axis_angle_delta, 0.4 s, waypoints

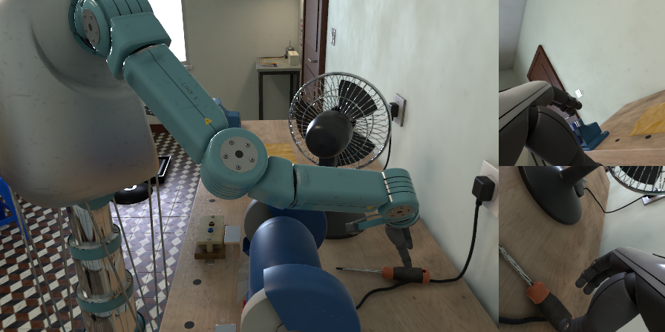R 401 -613 64, 19 -29 -94, 84 54 0, 48, tips 15 15 124, 21 78 126, 4 78 125. L 365 306 133, 71 -22 -67, -70 -10 -71, 96, tips 15 12 123, 21 -106 124, 4 -106 125. Base. Camera -306 -898 577, 63 67 -41, 72 -69 -2

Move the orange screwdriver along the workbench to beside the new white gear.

right position: -0.1 -1.1 -2.2; gripper: 3.7; thumb: 0.0 0.6 0.0; index: 0.0 -0.6 0.0; middle: 0.0 -0.5 0.0
left position: 0.0 0.0 0.0
base: 0.0 0.0 0.0
